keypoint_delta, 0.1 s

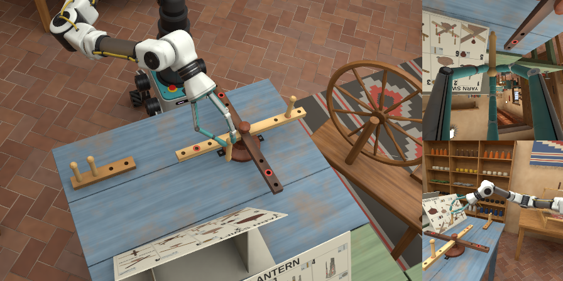R 100 964 655, 53 61 -59, 85 -39 35, 16, tips 0 -15 198, 11 7 198, -12 7 198. Base. Camera 1187, 4 83 56, 100 -5 0

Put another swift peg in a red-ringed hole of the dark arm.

R569503490518493507493504497t500514495i482489492m518489493 B500500500
